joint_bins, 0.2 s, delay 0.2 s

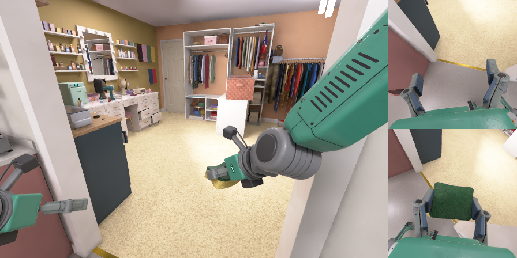R joints 164 6 16 137 24 24 153, 487 -197 151, 75 13 -64, 17 -98 0, 71. L joints 161 9 14 139 19 28 153, 484 214 131, 75 -13 -65, -17 -98 0, 116. Torso joints 236. Base. Head -14 20. Camera 131 -24 420, 91 -23 -34, -24 -97 0

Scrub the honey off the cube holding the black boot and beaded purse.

128 128 128 128 128 128 128 154 128 128 128 128 128 128 128 255 128 176 142 128 128 128
